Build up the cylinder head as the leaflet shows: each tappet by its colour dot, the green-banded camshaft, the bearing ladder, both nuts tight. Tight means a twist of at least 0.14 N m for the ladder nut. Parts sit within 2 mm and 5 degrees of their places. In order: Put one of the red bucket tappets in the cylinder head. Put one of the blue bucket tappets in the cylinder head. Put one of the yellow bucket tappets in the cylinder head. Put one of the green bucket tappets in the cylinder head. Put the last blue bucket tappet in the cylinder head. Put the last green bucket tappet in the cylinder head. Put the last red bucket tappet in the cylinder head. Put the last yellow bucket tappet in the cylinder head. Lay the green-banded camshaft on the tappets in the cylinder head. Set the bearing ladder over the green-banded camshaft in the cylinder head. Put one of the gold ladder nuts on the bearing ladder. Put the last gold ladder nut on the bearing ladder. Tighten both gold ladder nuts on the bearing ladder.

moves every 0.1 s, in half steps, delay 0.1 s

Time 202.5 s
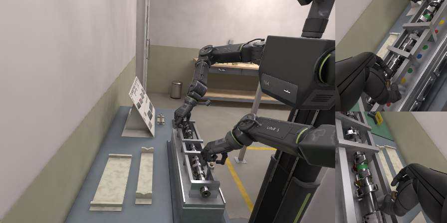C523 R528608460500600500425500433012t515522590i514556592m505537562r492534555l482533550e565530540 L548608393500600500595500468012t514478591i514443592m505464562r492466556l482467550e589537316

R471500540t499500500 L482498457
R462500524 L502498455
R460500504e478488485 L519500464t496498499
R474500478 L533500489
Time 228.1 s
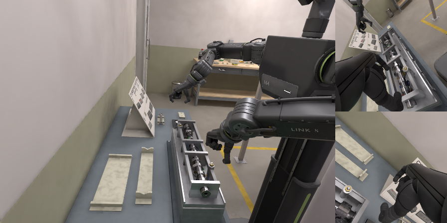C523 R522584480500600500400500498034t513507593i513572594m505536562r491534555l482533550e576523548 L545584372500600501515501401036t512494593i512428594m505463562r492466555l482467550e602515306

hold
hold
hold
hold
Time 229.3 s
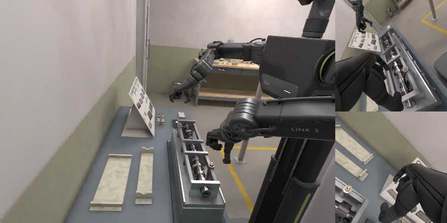C523 R522584480500600500400500498034t513507593i513572594m505536562r491534555l482533550e576523548 L545584372500600501515500401036t512494593i512428594m505463562r492466555l482467550e602515306

hold
hold
hold
hold
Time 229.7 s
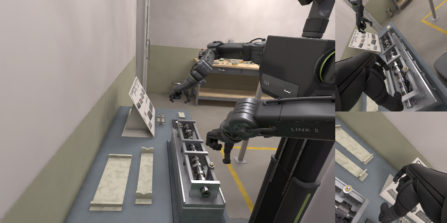C523 R522584480500600500400500498034t513507593i513572594m505536562r491534555l482533550e576523548 L545584372500600501515500401036t512494593i512428594m505463562r492466555l482467550e602515306

done
